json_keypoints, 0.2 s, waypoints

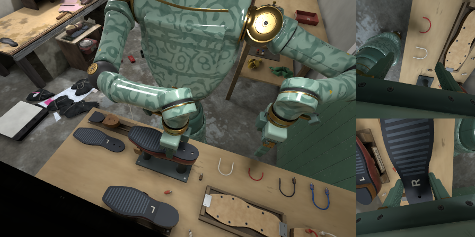R 442 79 985, 1 -4 -100, -100 -4 -1, 53. L 336 340 1006, 0 0 -100, 100 -2 0, 88. Base. Camera 686 163 1498, -56 -16 -81, -32 95 3
{"right": {"points": [440.2, 83.3, 1104.8, 478.5, 80.0, 985.4, 405.3, 77.4, 984.5]}, "left": {"points": [335.8, 339.9, 1126.5, 389.7, 338.9, 1006.5, 282.1, 340.6, 1006.4]}, "base": [0.0, 0.0, 0.000]}

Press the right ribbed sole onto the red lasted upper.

{"right": {"points": [440.1, 85.2, 1106.7, 487.0, 80.1, 987.5, 396.8, 77.2, 986.3]}, "left": {"points": [335.0, 340.1, 1126.7, 389.0, 338.2, 1006.9, 281.4, 340.1, 1006.6]}, "base": [-0.3, -0.4, 0.000]}
